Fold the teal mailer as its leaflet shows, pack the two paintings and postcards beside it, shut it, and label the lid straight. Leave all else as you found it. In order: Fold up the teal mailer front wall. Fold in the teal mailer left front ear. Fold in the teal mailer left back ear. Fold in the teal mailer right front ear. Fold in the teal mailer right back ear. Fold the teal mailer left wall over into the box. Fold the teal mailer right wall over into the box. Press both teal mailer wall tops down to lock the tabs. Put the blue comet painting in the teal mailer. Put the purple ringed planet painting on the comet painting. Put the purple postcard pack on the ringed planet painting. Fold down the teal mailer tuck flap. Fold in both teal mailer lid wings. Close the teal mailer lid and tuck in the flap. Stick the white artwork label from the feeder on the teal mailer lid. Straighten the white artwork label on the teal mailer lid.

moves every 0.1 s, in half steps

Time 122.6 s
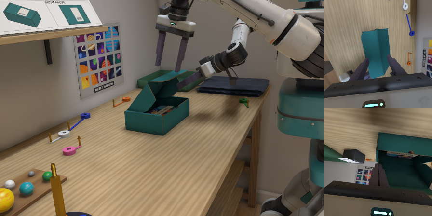C518 R513575550423551538455498411003e589516592 L503552526478597510413476543070e527484445

L500516500
hold
hold
hold
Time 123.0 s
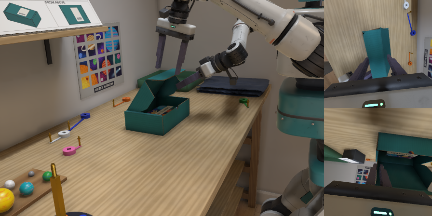C518 R513575550423551538455498411013e589516592 L503554526478597511413476543070e526484445

R503498499
R522486493500502500500 L501502498
R543474492498504499500
R547480523495502496500 L500500500
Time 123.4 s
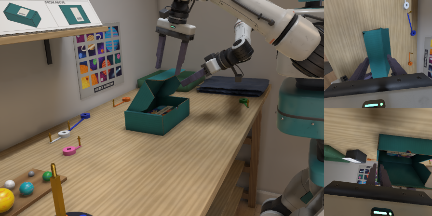C518 R519571550424552538454497412013e590515592 L503554526478597511413476543070e526484444

R535494563490500492500e593486556
R506510579476494479500
R478514573461488465500
R466510566452486462500
